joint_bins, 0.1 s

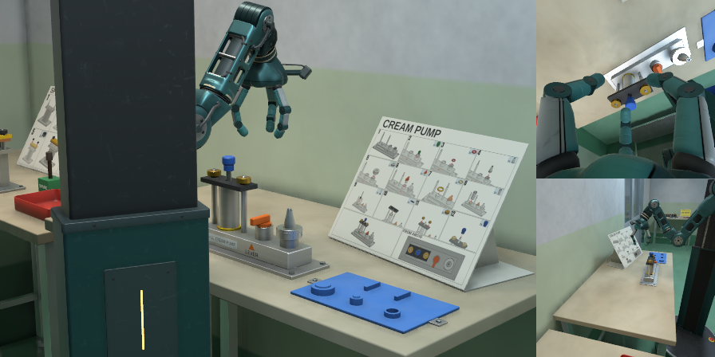R joints 73 25 121 22 -109 161, 235 -382 1105, -1 1 -100, -76 65 1, 69, tips 0 -43 152, 37 22 152, -37 21 152. Torso joints 802. Base. Camera -1422 312 1397, 90 -38 -22, -39 -92 0

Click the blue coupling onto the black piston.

128 129 126 128 128 127 120 128 128 128 128 128 128 128 128 128 128 128 128 128
